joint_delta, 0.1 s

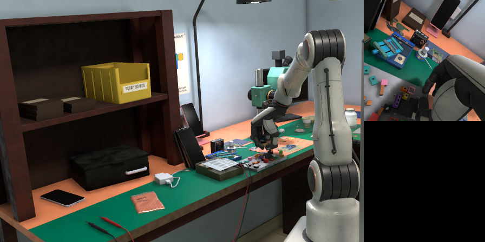R joints 58 6 112 17 43 -61, 413 -418 29, -7 3 -100, 89 -44 -8, 0, tips 24 52 155, 27 82 157, 8 61 105, -14 57 94, -30 55 85. Torso joints 269. Camera -201 1183 560, 52 -83 -22, -86 -51 -8

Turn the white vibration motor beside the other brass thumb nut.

R500506509516484491501t500501500i499500501m501501500r500501500l500500499
